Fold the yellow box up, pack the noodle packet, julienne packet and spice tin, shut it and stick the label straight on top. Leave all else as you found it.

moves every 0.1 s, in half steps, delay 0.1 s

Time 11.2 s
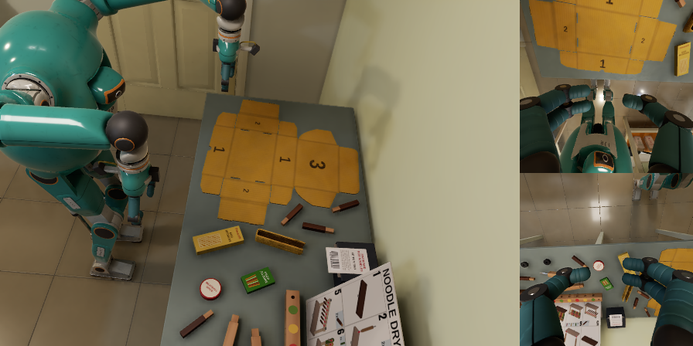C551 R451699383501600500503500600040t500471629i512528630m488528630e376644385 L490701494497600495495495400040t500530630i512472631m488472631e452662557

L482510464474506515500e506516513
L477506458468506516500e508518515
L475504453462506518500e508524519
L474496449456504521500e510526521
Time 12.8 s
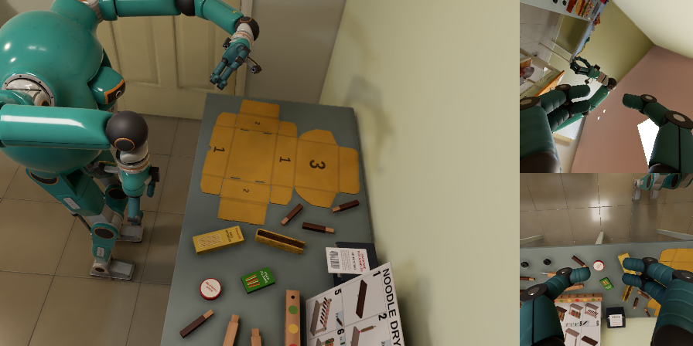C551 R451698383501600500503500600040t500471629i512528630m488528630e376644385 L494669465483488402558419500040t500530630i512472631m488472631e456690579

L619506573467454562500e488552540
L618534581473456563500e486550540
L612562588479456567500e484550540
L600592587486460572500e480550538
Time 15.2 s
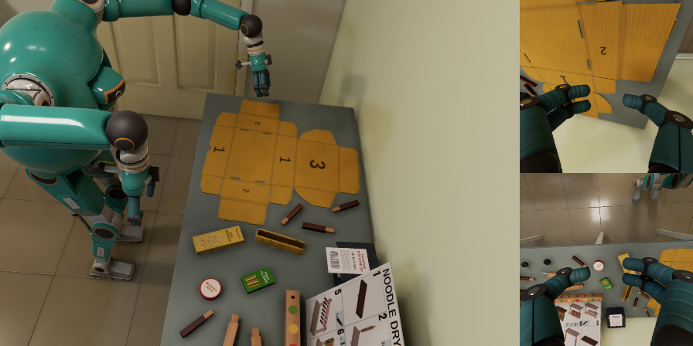C551 R451699383501600500503500600040t500471629i512528630m488528630e376644385 L525748541529590468521527594040t500530630i512472631m488472631e447704603

L491498513507498507500
L495498509504500504500
hold
hold
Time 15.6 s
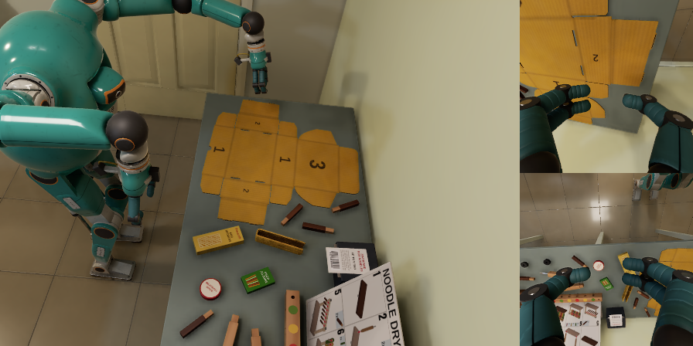C551 R451699383501600500503500600040t500471629i512528630m488528630e376644385 L523747544524593473518523596040t500530630i512472631m488472631e448702603

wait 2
R500502502502500500500
R503504508506498497500
R506508513510496497500e500504496
R508512519513494494500e500504496
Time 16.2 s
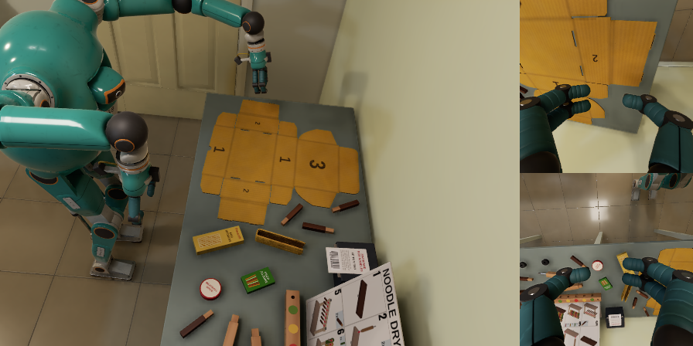C551 R451699383501600501503499600040t500471629i512528630m488528630e376645384 L523747544524593474518522596040t500530630i512472631m488472631e448702603

R513514525519494492500e499510492
R515516530523492491500e499516488
R518514536527492489500e498518484
R521512544532492484500e496522482 Le500504496
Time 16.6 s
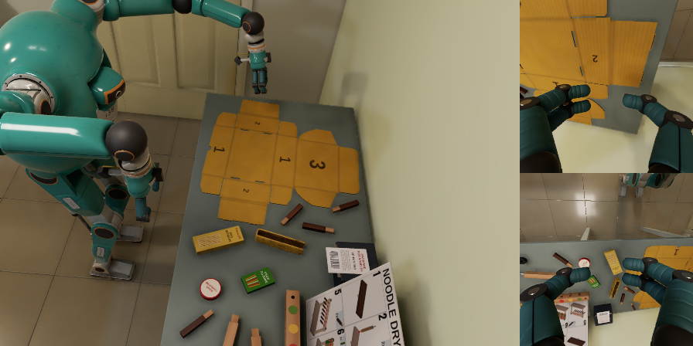C551 R454702389506599515497485599040t500471629i512528630m488528630e376647383 L523747544524593474518522596040t500530630i512472631m488472631e448702603

R524512550536492482500e498526480
R528512551540492481500e502530480
R532502555542492477500e500532480
R534496557545496475500e500536478
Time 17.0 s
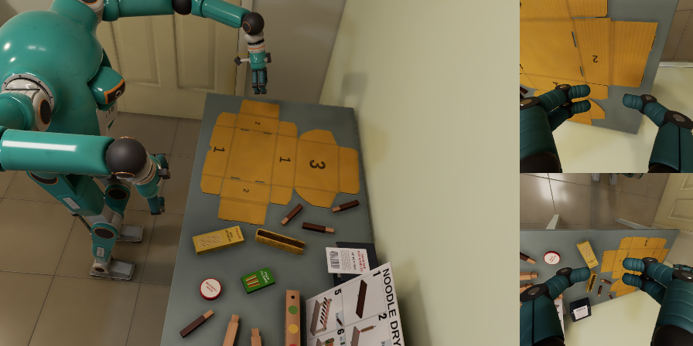C551 R460704401516589542487460591040t500471629i512528630m488528630e376652379 L523747544524593473518522596040t500530630i512472631m488472631e448703602

R540490556547500475500e501542476
R544480551549502472500e504540477
R545478545551506472500e504544479
R550474537551512474500
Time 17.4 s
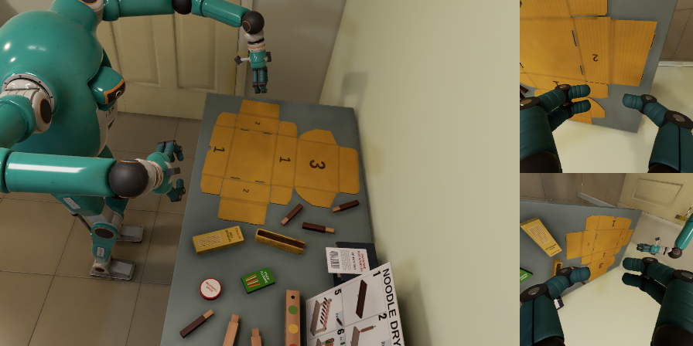C551 R469701413531564570475435571040t500471629i512528630m488528630e376661374 L523747544524593474518522596040t500530630i512472631m488472631e448703602

R555472528551518474500
R556472518552522476500
R559476505550526482500
R560484495549530488500e512558485
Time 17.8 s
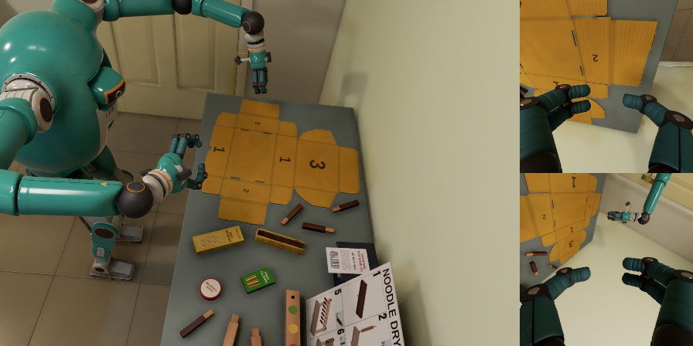C551 R481695420550526583468417546040t500471629i512528630m488528630e378672369 L523747544524593474518522596040t500530630i512472631m488472631e448703602

R559494489547532493500e517550490
R559508485544534499500e515552492
R556522482543534507500e515556494
R548532481540530512500e516554496
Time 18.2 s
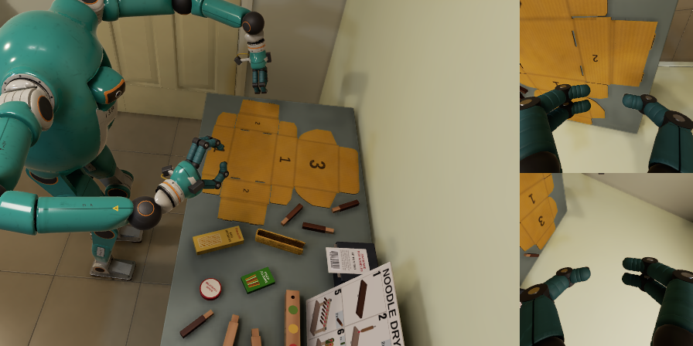C551 R493692418567497574469408524040t500471629i512528630m488528630e381684367 L523747544524593474518522596040t500530630i512472631m488472631e448703602

R542540483536528516500e514552498
R537552486535526522500e514552500
R531556490533522524500e508550501
R524564495531518527500e510548503
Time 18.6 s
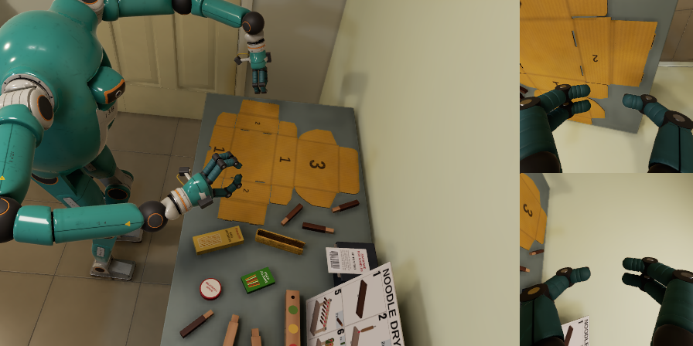C551 R505701413584486552485401498040t500471629i512528630m488528630e384696366 L523747544524593474518522596040t500530630i512472631m488472631e448703602

R519566504527514527500e511544505
R515572512524510532500e511544507
R513578529518504534500e515544508
R512594557504492540500e530544513
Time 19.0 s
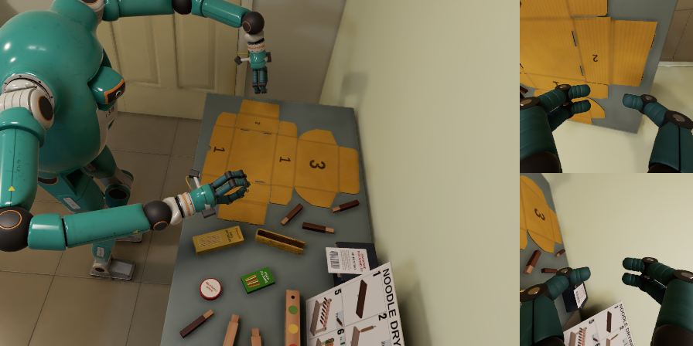C551 R510716413591495540504403478040t500471629i512528630m488528630e386706367 L523747544524593474518522596040t500530630i512472631m488472631e448703602

R514594587484478538500e548534519
R513572595467468528500e561512521
R509558583458464519500e563498521
R506546570455464513500e561488521
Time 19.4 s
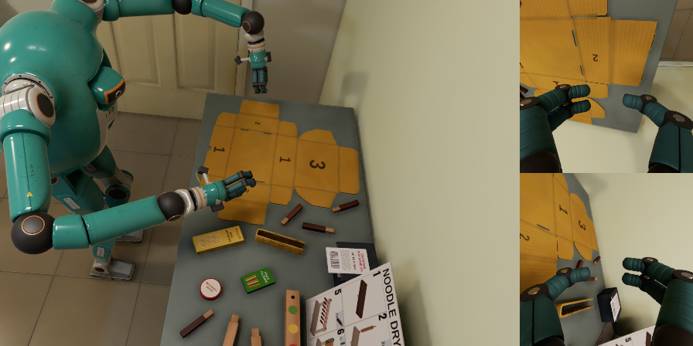C551 R512735428585519549530406485040t500471629i512528630m488528630e396713371 L523747544524593474518522596040t500530630i512472631m488472631e448703602

R504536556455466509500e557480522
R503530546455466507500e555476522
R500528536455468507500e553474522
R499522528456468507500e549472523
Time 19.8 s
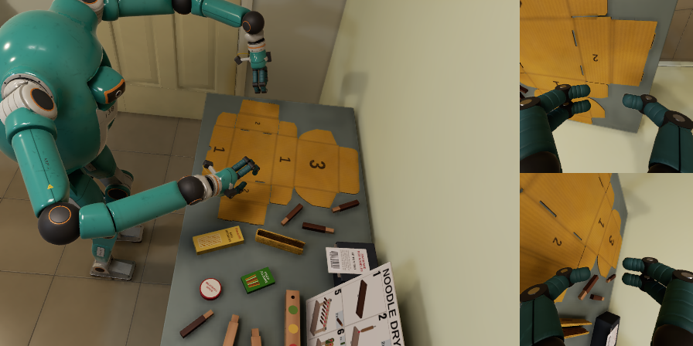C551 R513745442568545558537411525040t500471629i512528630m488528630e409710376 L523747544524593474518522596040t500530630i512472631m488472631e448703602

R498514518458470505500e545468523
R495512513458472505500e541468524
R497508506460474506500e537468524
R496502500462476506500e535468522
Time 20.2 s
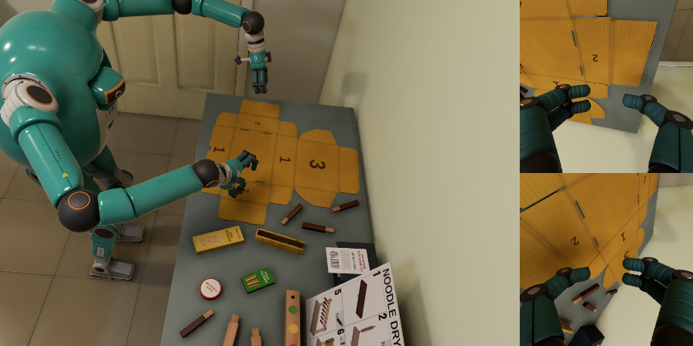C551 R512750448550569552530429564040t500471629i512528630m488528630e419703381 L523747544524593474518522596040t500530630i512472631m488472631e448703602

R498500496464478504500
R497500492468478504500e526470519
R499490490472482503500e522464520
R499490488472484505500e520468518
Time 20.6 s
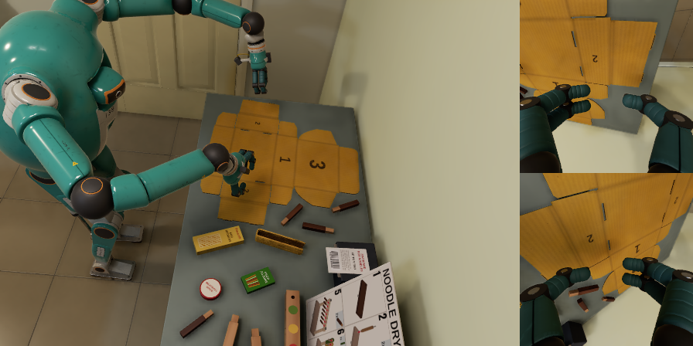C551 R511751447539583540518451585040t500471629i512528630m488528630e426697385 L523747544524593474518522596040t500530630i512472631m488472631e448703602

R497492488474486505500e518476516
R499492488478488504500e513480513
R501486490482490502500e509478511
R499492490486492502500e509484509
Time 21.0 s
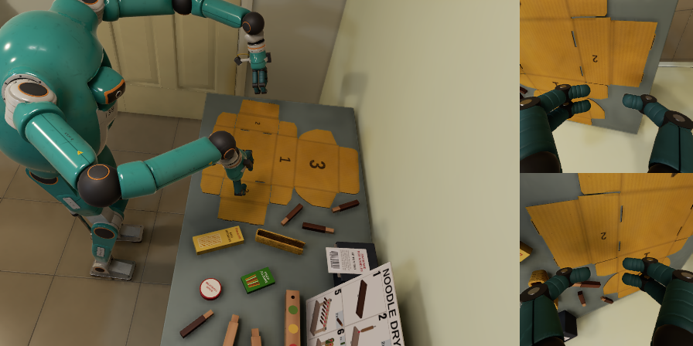C551 R511749444532591527510468594040t500471629i512528630m488528630e429691389 L523747544524593474518522596040t500530630i512472631m488472631e448703603

R499492492488494501500e505486508
R499494494492496503500e505490506
R502496496496498500500
hold
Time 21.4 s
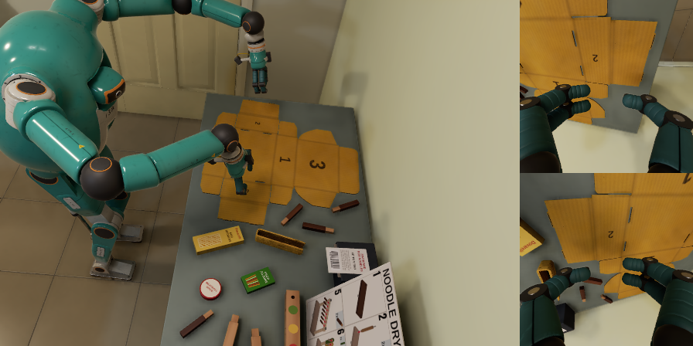C551 R511747443530593521505477597040t500471629i512528630m488528630e431687391 L523747544524593473518522596040t500530630i512472631m488472631e448703602

R500498500
hold
hold
R522524502503498490500 L521526490495502491500
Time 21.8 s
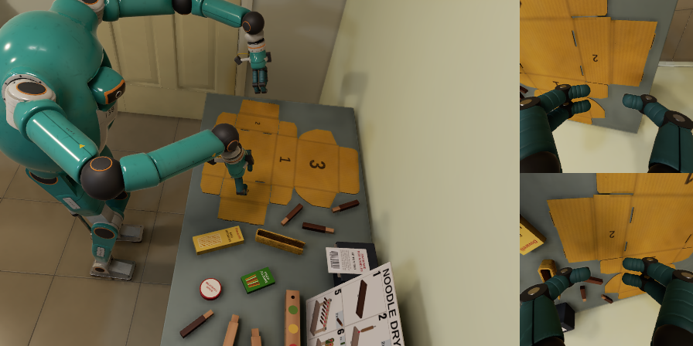C551 R510747442530593520505477597040t500471629i512528630m488528630e431687391 L523747544524593474518522596040t500530630i512472631m488472631e448703603

R547546503508494479500 L542548479488504481500
R555558504509494477500 L548560477486504479500
R557552504509494475500 L550554476485506477500
R555554506509494475500 L548556477485506475500
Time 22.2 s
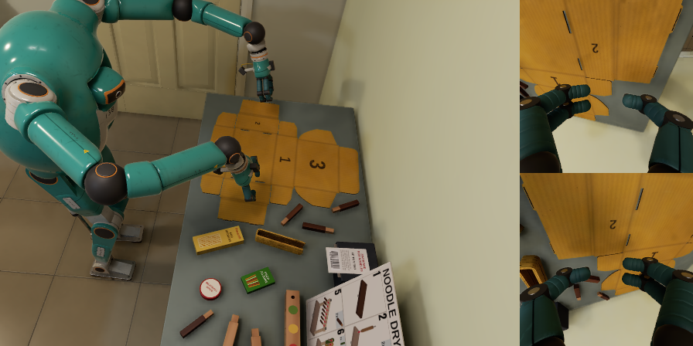C551 R519755443540588525499473596040t500471629i512528630m488528630e432694391 L530755541533588466523527594040t500530630i512472631m488472631e448710601

R553552504509496475500 L546554479487504477500
R547548503507496477500 L540550481488504481500
R534544502506496483500 L530544485490504485500
R516534502503498492500 L515536490495502491500
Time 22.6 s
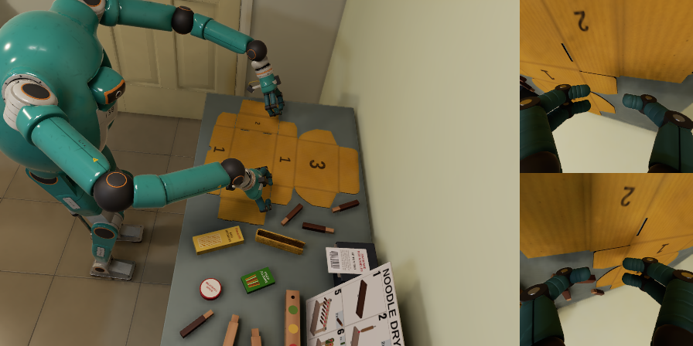C551 R531767444554578532490468594040t500471629i512528630m488528630e434705394 L541767535545578456531532589040t500530630i512472631m488472631e448719595

R502522502 L500524498
R484514504500500498500e493496495 L482514504
R470510505 L469508508500498500500
R463502508500498500500 L457504511
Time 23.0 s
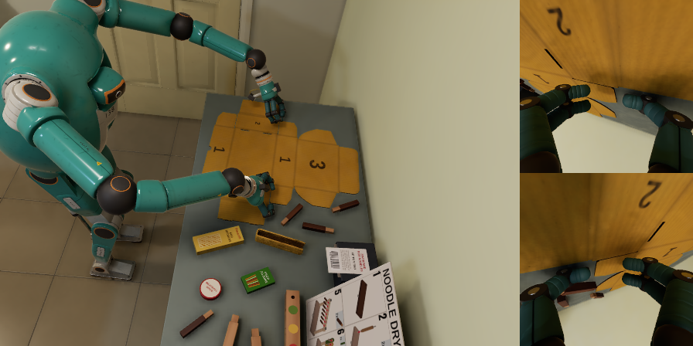C551 R532772444556576533488468594040t500471629i512528630m488528630e433708395 L541773534547575454534533588040t500529630i512472631m488472631e446723594

R455506511 L449506512500498500500
R453502511500498500500 L445504512500496502500
R453502511 L445504512e472498551
R455502511502498502500 L445502512
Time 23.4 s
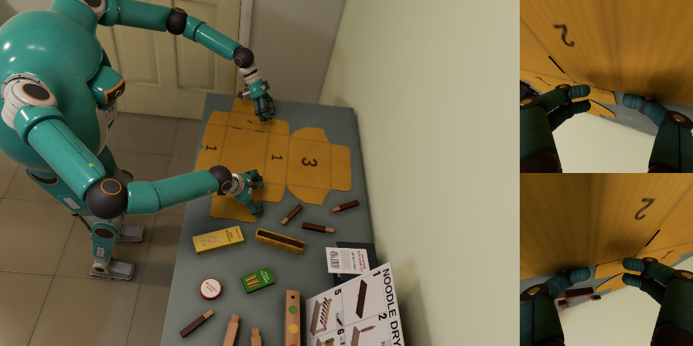C551 R523772446556575534487468594040t500471629i512528630m488528630e429706390 L531773537549575455532532589040t500529630i512472631m488472631e440725605

R455502511502496502500 L445502512498498500500t500500499
R455500511 L447502512498496500500
R453500511500498500500 L447502512
R453500511500498500500 L447502512500498502500
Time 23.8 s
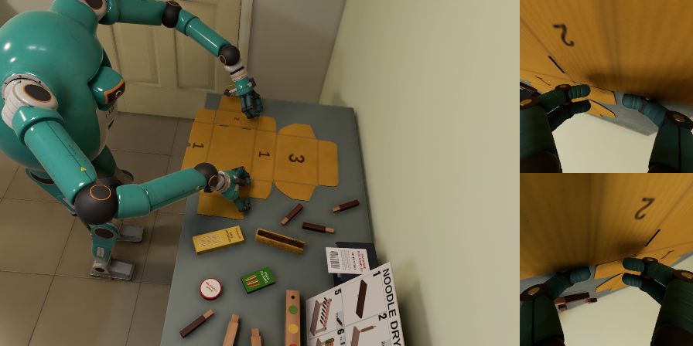C551 R514773449556575535485468593040t500471629i512528630m488528630e424705385 L520773539550575456531532590039t500529629i512472631m488472631e433725615

R455500511502498500500 L447502512t500500501
R455500511502498500500 L447502512498498500500
R455500511500498500500 L447502512498496500500
R455500511500496502500 L447502512t500501501
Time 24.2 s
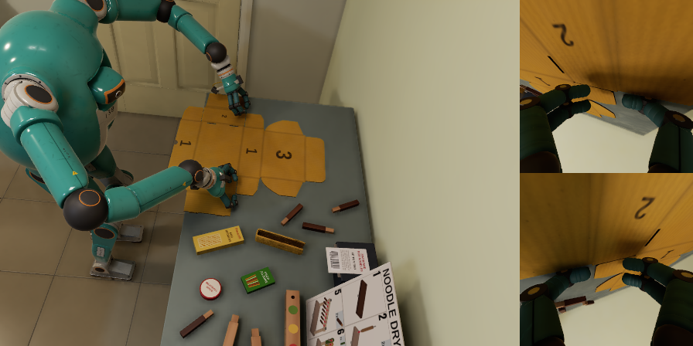C551 R502773451555575536483468593040t500471629i512528630m488528630e419705381 L507773542550575457529532590039t500529629i512472631m488472631e426724622

R457500511 L449502512500498502500
R469500508 L461502508
R481498506 L474500505t500501500
R494486503 L492488503
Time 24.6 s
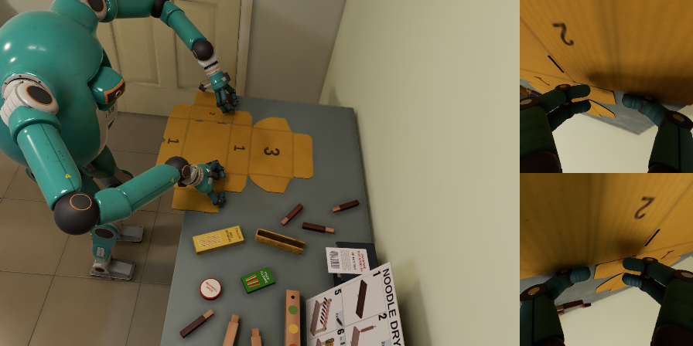C551 R493773454554576537482468593040t500471629i512528630m488528630e416705379 L497773545551575458527532591040t500529630i512472631m488472631e420724627

R504474502 L504474502498498500500
R507470505498500502500e511474505 L504466500498496502500
R504476514495500509500 L496472496499490506500
R497490530490502517500 L483480494495482509500t500499500
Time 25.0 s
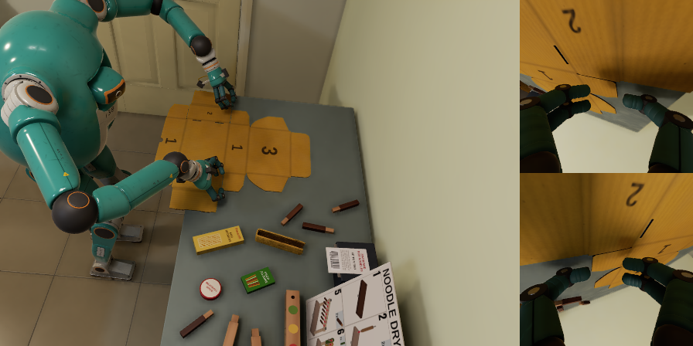C551 R493768455553576536482468593040t500471629i512528630m488528630e416702379 L496768545551575458526533591040t500530630i512472631m488472631e420722629

R489504544483506526500 L471488491491474513500
R485506550481506530500 L467492492492470517500
R488506552481506530500 L467492492492470517500
R487508550481506530500 L465492490492470517500
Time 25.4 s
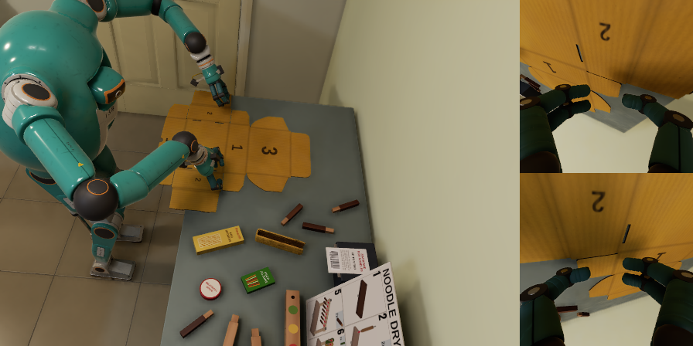C551 R491768463540588527490475596040t500471629i512528630m488528630e427701387 L490765544550578464506539592040t500529630i512472631m488472631e420722628

R487508550481506530500 L465492490492470517500
R487508550481506528500 L467492492492470517500
R487508550481506528500 L467492492492470517500
R487508550481506530500 L465492490492472517500
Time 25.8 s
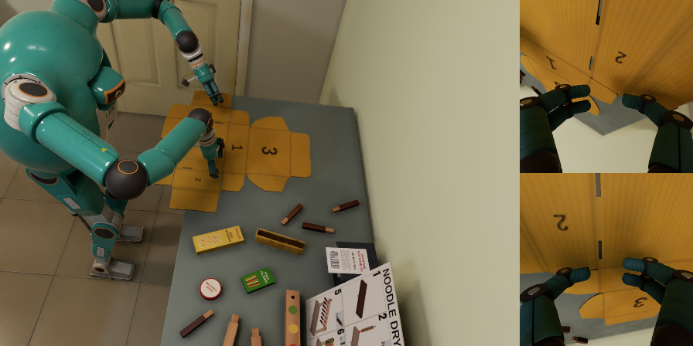C551 R488770474520597512499488599040t500471629i512528630m488528630e440701403 L483763542547583470479544587039t500529630i512472631m488472631e421725626

R487510546483506528500 L465492490492472517500
R491516531488504517500 L464494488492470517500
R496522515495500507500 L464498484492470515500
R498524502 L459502478491468513500
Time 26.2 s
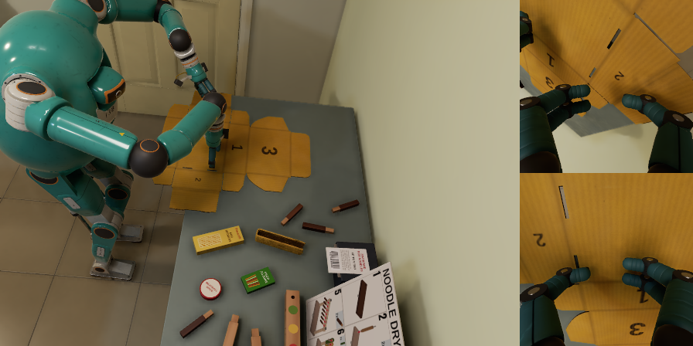C551 R485772483501600501504499600040t500471629i512528630m488528630e448702419 L475762540543586474458545579039t500529630i512472631m488472631e424727623

R500524498500500500500 L457504477493468509500
R500518500 L453508473493466507500
R500510500 L452512469495466507500
R500510500 L452516465495466507500
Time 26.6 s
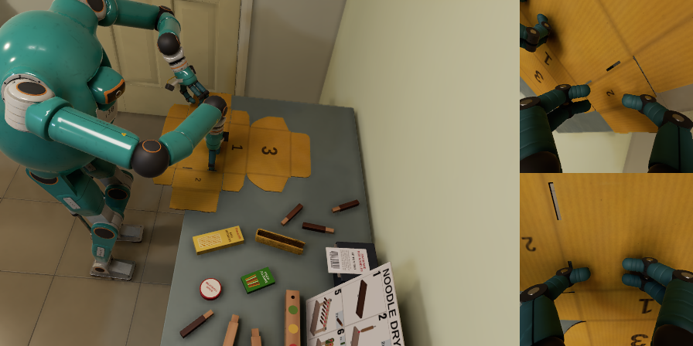C551 R484776484500600500504500600040t500471629i512528630m488528630e448704421 L465763535542589480434545560039t500529630i512472631m488472631e426734616

L452516463494466505500e522528447
Ri500501502m500501502 L450514465494466505500e533508450
Rt500501501 L452514467494466505500e537500450
L452518467494466505500e532500448
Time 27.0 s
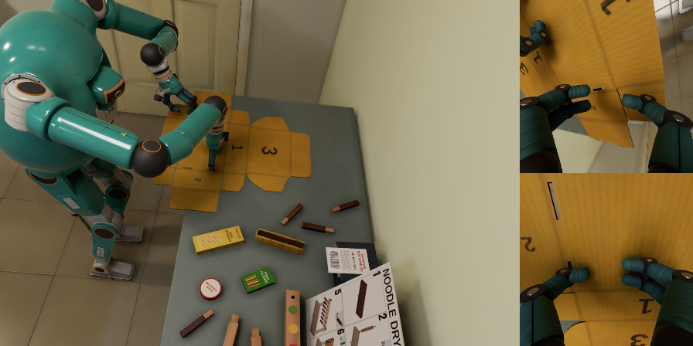C551 R484776484500600500504500600040t500470629i512527629m488527629e449704421 L453766527542590487419544539039t500529630i512472631m488472631e431740605

Rm500502503 L452522467494470505500e528502447
Ri500502503 L452526471494474503500e523502451
L455530477494476503500e519502458
Rm500503503 L474518487e511500475
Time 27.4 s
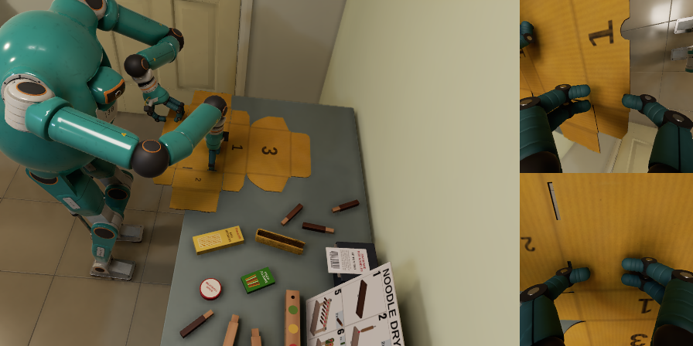C551 R484776484500600500504500600039t500471629i512527630m488527630e449704421 L444770521542590493412543520039t500529630i512472631m488472631e437741594

Ri500503502 Le503500492
hold
Ri500504502m500504502 L502500502500500500500
hold
L500500500
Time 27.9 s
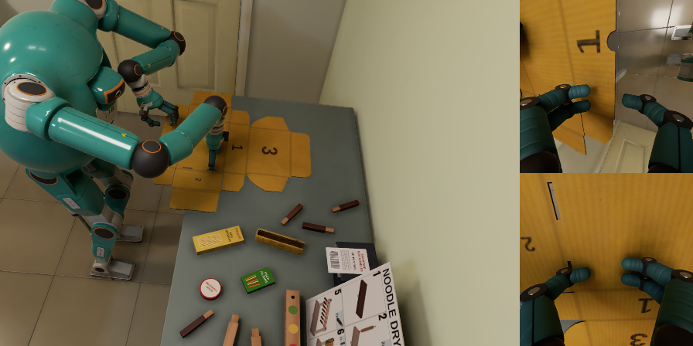C551 R484776484500600500504500600039t500471630i512527630m488527630e449704420 L439773519542591495410542512039t500529630i512472631m488472631e438741590

R500514498 L502502498
R500520498m500504503 L509518495e506488503
R498528500i500504503 L519534494e511478507
R498530498m500505503 L534524496e511478511
R498528498i500505503 L540506498e511480511
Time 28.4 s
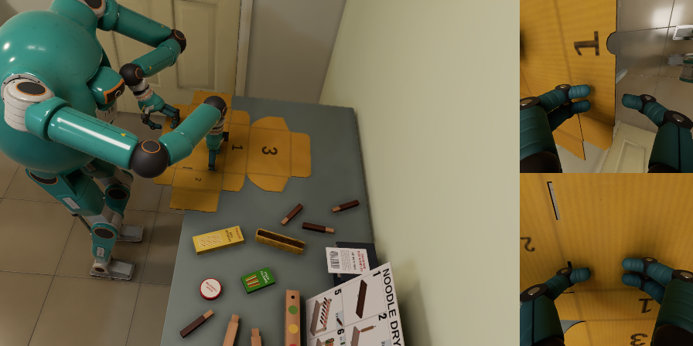C551 R485776484501600500504500600039t500471629i512527630m488527630e448705420 L441777518542590495410543512039t500529630i512472631m488472631e439738591

Ri500505504 L534478498500500502500e521464504
L524458499501500506500e532444500
Rt500500502m500506504 L526448499500500516500e537422504
R498528498498500502500i500506505m500506505 L532448498501500526500t500498499e531424509
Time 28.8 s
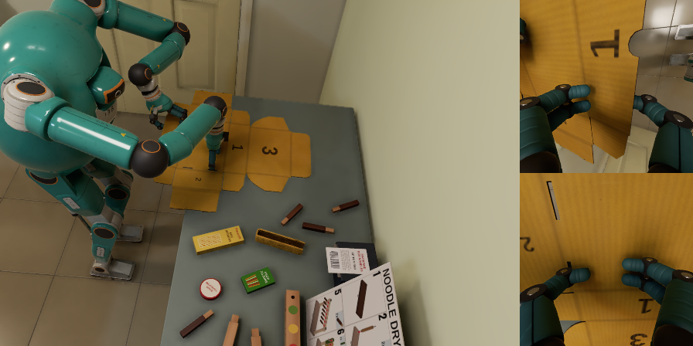C551 R485776484501600500504500600039t500471628i512527629m488527629e448705420 L447775518541591495410541512041t500530630i512472631m488472631e444730592

L544450497502500532500t500497498e519440508
Rt500500503 L552458496500500532500t500496497e513460507
Rm500507505 L558470496498500522500t500495497e510472501
Ri500506505 L562482495500500514500t500494497
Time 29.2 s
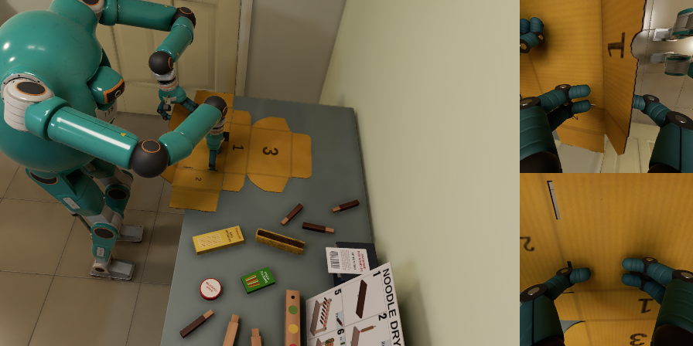C551 R485776484501600501505499600039t500471629i512527630m488527630e448705420 L454765518520598496403520513043t500533631i512472631m488472631e448717594

L564492497t500494498
Ri500506505 L556502498t500494498
Rt500499503m500507505 L516502498
Ri500506505 L472500501t500494498
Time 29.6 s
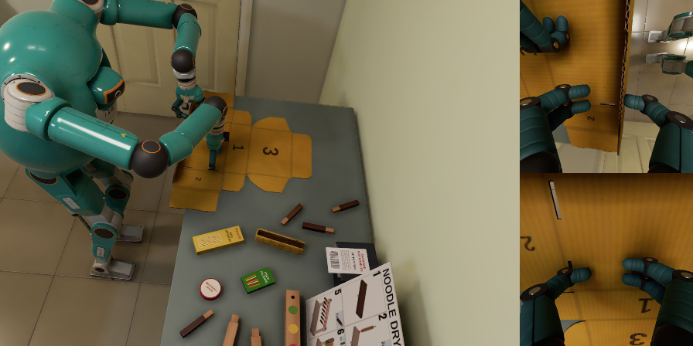C551 R485776484501600501505499600039t500472629i512528630m488528630e449705420 L466763517513599496402514513041t500531629i512472631m488472631e450715593

Rt500498503 L440514505t500495499
L431528512500502498500
L454524535502514496500t500499500
L489514560505526491500t500501501
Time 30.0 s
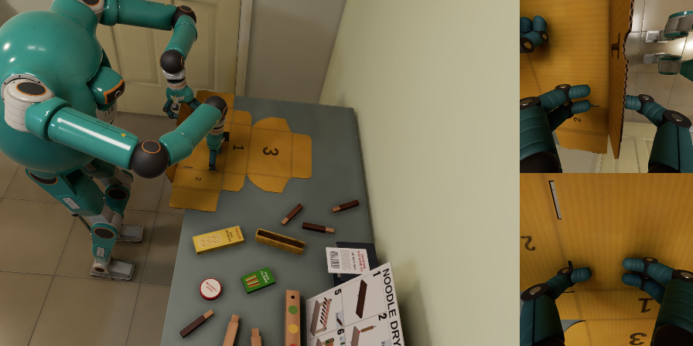C551 R485776484501600501505499600038t500472630i512528630m488528631e449705420 L455765518514599496402515514036t500525628i512472631m488472631e448718595

Rt500497502 L504510570505532491500t500503501
L506510572505532491500t500503501
Rt500497502m500508504 L508508568505528489500t500503501
R494530497t500497502 L513504561503528492500
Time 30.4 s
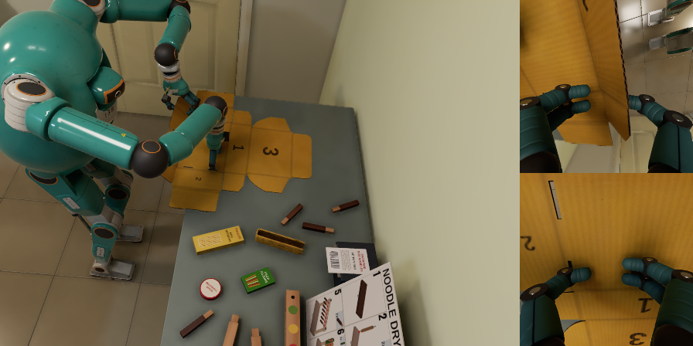C551 R485776484501600501505499600038t500472630i512528630m488527631e449705420 L453768531519598495407520532038t500527629i512472631m488472631e441715610

Ri500507504 L526494535504528498500
L539484508506526503500
Rt500496502 L545482489509528505500
Ri500508505m500509505 L542484479509534505500
